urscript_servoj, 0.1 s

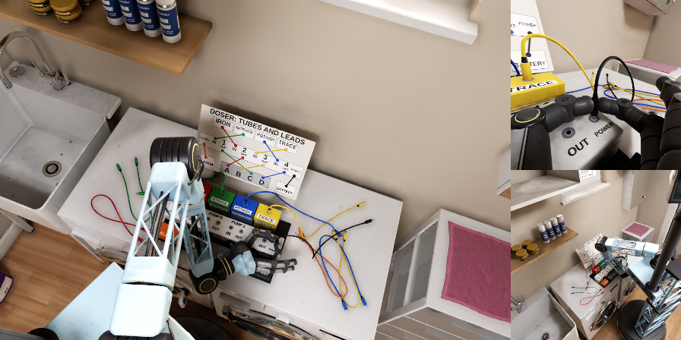R joints -38 91 -9 122 -121 98 -60, 585 10 90, 92 -38 -2, -38 -92 5, 3, tips 0 -15 159, 30 95 176, 0 11 161, -30 95 176. Torso joints 765. Base. Camera 169 -161 1401, 39 28 -88, 64 -76 5
servoj([-0.6577, 1.5923, -0.1613, 2.1245, -2.1035, 1.7027, -1.0401])
rq_move(250)
set_thumb([0.000, -0.015, 0.159])
set_index([0.030, 0.095, 0.176])
set_middle([0.000, 0.011, 0.161])
set_ring([-0.030, 0.095, 0.176])
set_torso([0.765])
set_base([0.000, 0.000, 0.0000])

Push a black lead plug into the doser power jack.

servoj([-0.6554, 1.6030, -0.1588, 2.1145, -2.1040, 1.7033, -1.0415])
rq_move(255)
set_thumb([0.000, 0.001, 0.147])
set_middle([0.000, -0.013, 0.145])
set_torso([0.764])
set_base([0.000, 0.000, 0.0002])
